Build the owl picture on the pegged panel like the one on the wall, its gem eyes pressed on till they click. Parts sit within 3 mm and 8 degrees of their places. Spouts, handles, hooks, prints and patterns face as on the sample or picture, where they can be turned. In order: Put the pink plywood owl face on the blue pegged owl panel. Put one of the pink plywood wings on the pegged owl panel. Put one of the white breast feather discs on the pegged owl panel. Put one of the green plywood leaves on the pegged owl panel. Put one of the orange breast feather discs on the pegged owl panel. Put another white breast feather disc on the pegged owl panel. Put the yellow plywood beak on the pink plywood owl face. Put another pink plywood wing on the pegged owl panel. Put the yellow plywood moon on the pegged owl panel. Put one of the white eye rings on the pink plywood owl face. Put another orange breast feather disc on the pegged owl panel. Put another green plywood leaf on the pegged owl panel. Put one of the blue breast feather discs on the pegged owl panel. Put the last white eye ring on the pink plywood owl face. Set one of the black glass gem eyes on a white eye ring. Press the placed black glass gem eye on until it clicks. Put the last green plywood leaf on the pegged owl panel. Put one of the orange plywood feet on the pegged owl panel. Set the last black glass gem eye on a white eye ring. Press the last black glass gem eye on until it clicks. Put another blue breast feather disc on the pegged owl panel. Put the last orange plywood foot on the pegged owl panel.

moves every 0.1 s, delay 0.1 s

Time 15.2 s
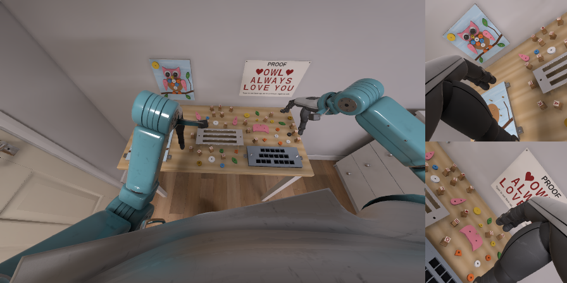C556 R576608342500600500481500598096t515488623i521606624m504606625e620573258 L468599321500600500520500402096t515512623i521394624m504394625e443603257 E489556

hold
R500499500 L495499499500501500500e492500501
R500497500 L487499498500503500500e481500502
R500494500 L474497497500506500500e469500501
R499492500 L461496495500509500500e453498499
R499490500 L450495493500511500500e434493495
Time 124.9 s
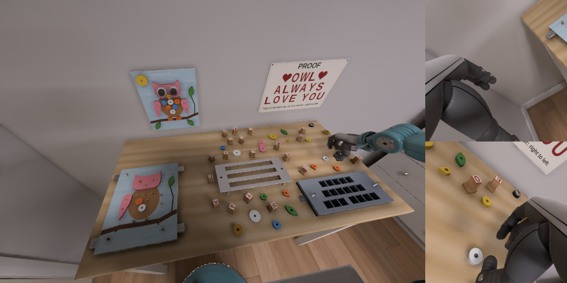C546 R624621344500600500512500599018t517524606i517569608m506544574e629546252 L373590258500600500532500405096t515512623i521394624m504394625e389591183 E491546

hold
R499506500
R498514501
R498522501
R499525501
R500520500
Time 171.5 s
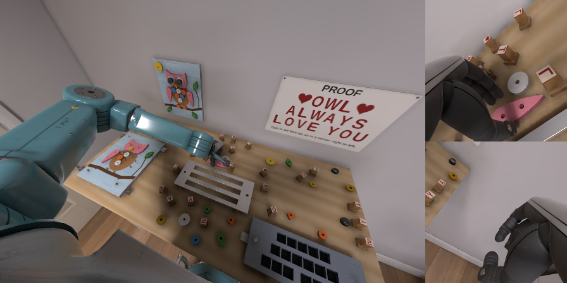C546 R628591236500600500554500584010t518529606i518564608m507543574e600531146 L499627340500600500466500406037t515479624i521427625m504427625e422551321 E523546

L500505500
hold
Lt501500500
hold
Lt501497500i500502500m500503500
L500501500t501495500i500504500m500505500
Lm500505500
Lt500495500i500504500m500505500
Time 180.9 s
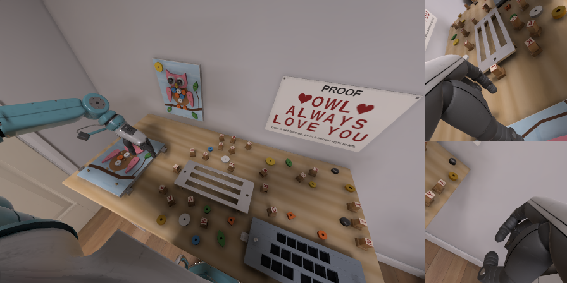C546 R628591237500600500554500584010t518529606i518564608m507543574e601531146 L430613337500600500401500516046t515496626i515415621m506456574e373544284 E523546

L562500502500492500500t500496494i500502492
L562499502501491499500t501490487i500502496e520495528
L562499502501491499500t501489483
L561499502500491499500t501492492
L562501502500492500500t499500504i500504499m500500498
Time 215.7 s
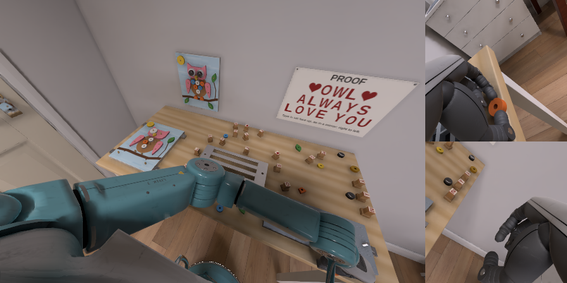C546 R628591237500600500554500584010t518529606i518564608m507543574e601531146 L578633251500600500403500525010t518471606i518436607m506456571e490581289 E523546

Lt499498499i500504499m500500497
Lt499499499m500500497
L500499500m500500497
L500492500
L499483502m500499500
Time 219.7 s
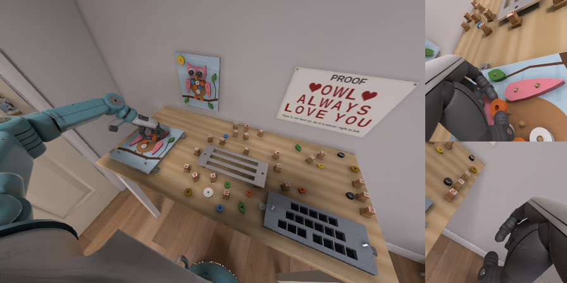C546 R628591237500600500554500584010t518529606i518564608m507543574e601531146 L426623369500600500404500473010t517471607i518437608m506455566e386557299 E523546

L501502500i500503499m500500501
Lm500500501
hold
hold
L500501499
L500502499
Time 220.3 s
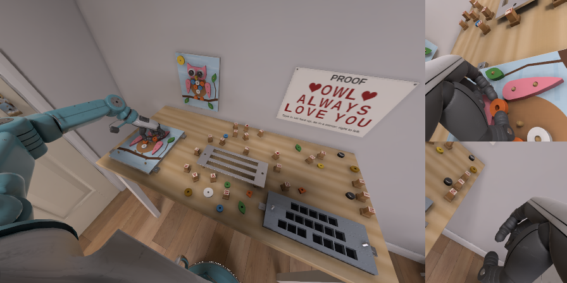C546 R628591237500600500554500584010t518529606i518564608m507543574e601531146 L426624369500600500404500473010t517471607i518437608m506456566e386557299 E523546

L499502499
L500502500
L500503500
L500504500
L500505500t500498499
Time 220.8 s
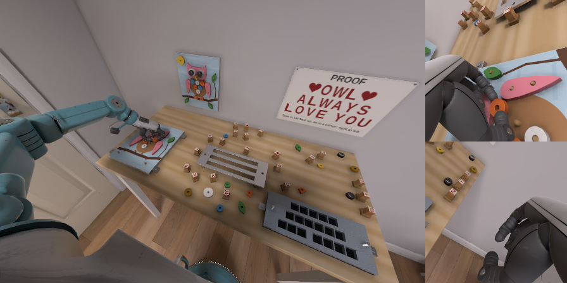C546 R628591237500600500554500584010t518529606i518564608m507543574e601531146 L426626368500600500404500473010t517471607i518437608m506456567e386557299 E523546

Lt500497498i501504498
L500502500t500498499i501503499
Li500503499
hold
hold
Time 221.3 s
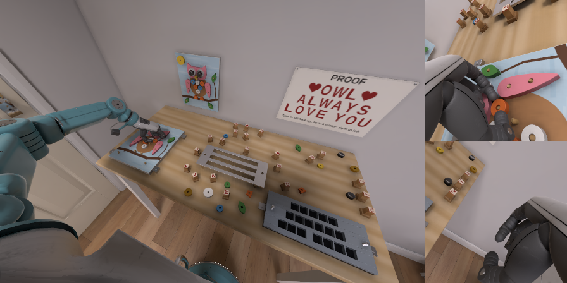C546 R628591237500600500554500584010t518529606i518564608m507543574e601531146 L426627368500600500404500473010t518471607i518437608m506456567e386558299 E523546

L500499500t500499499i501502499
Lt500500499i501500500
L500498500t500501500i500499500
L500496500t500502500i500498500
L500493500t500503501i500497500
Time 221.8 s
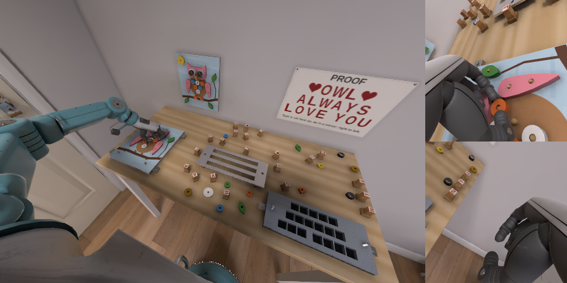C546 R628591237500600500554500584010t518529606i518564608m507543574e601531146 L426627368500600500404500473010t518471606i518437608m506456567e386558299 E523546

L500492500t499503500i499496500m500501503
L500494500m500501505
Lm500500506
hold
Lm500500503
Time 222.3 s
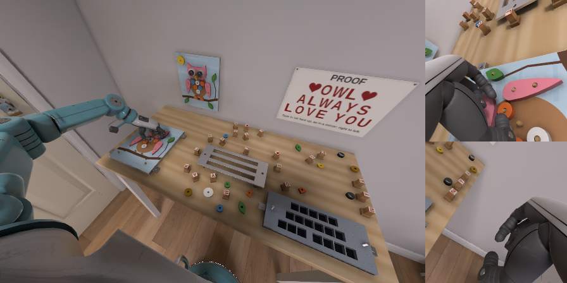C546 R628591237500600500554500584010t518529606i518564608m507543574e601531146 L426624368500600500404500473015t517475607i517432608m506457571e385557299 E523546

L500499500t500501500i500498500
L501492499
L503485497t500501500
L514482489
L527484478
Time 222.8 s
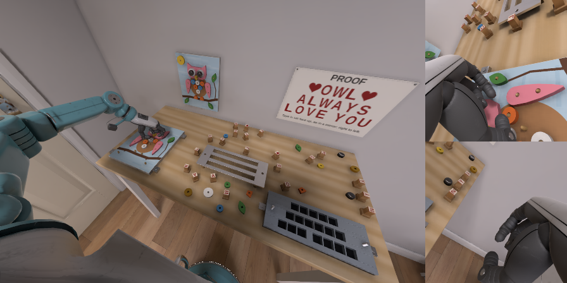C546 R628591237500600500554500584010t518529606i518564608m507543574e601531146 L429619366500600500404500473017t517476607i517430608m506457574e383554297 E523546

L539490469
L546497463500501500500
L549500460
L549500460
L550500460499501499500
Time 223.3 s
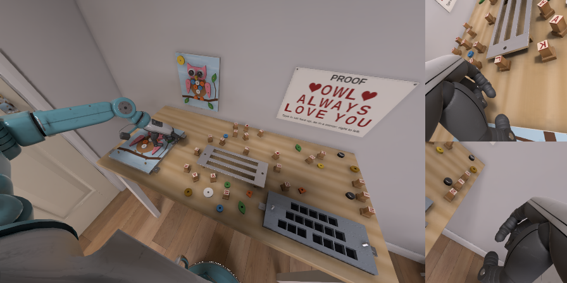C546 R628591237500600500554500584010t518529606i518564608m507543574e601531146 L449616350499600501403499474018t517476607i517430608m506457574e380552294 E523546

L550500460e507504508
L549500460e511506512
L550499460500501499500
L549500460
L549500461
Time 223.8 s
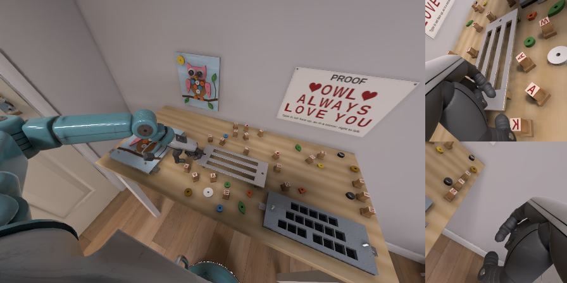C546 R628591237500600500554500584010t518529606i518564608m507543574e600531146 L476616328500600500403500476018t517476607i517430608m506457574e385555298 E523546

L549500461
L549500461500501500500
L549500461
L549500461e551525519
L548500461e555523515
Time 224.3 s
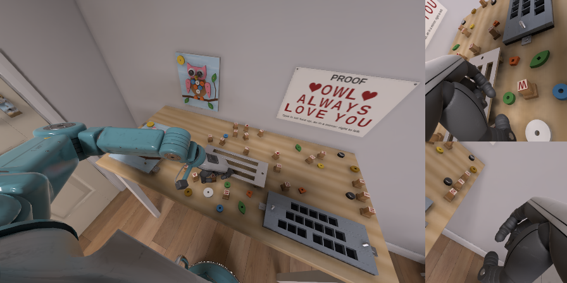C546 R628591237500600500554500584010t518529606i518564608m507543574e601531146 L504616305500600500403500477018t517476607i517430608m506457574e409570311 E523546

L545500464
L534506472500501499500
L523512481
L511513490
L504509497
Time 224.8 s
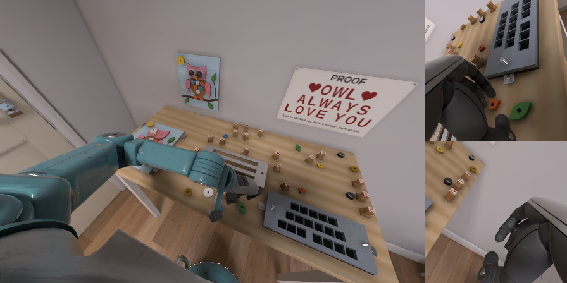C546 R628591237500600500554500584010t518529606i518564608m507543574e601531146 L520620293500600500403500478018t517476607i517430608m506457574e427579313 E523546

L500505500
hold
hold
hold
L501507500
L503515499
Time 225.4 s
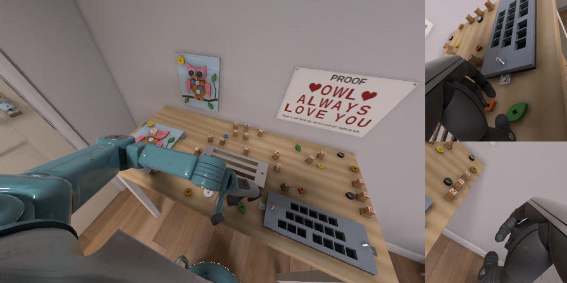C546 R628591237500600500554500584010t518529606i518564608m507543574e601531146 L520621292500600500403501478018t517476607i517430608m506457574e428581312 E523546

L503524499
L502527499
L501521500500500500500
L500512500
L500505500
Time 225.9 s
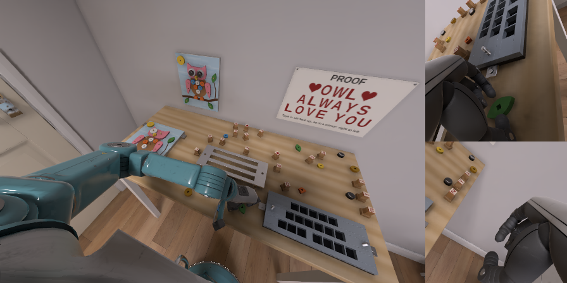C546 R628591237500600500554500584010t518529606i518564608m507543574e601531146 L521632292500600500403500478018t517476607i517430608m506457574e428586309 E523546

hold
hold
L500500500t500497500i500503500
Lt501495500i501506500
hold
Li501505500
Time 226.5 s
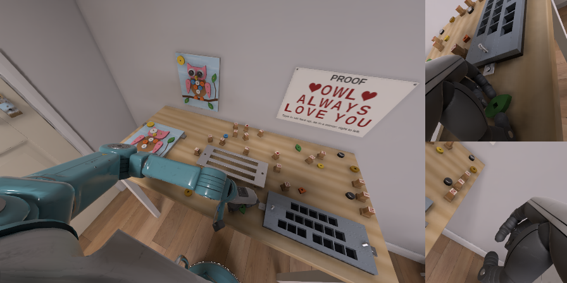C546 R628591237500600500554500584010t518529606i518564608m507543574e601531146 L521633292500600500403500478013t517473607i518434608m506457574e428586308 E523546

Lt500498500i500506500
Lt500502499i500502499
Lt499500498i500503498m500500498
Lt500496498i501504497m500500497
Lm500500497
Lt501494498i501505498m500500497
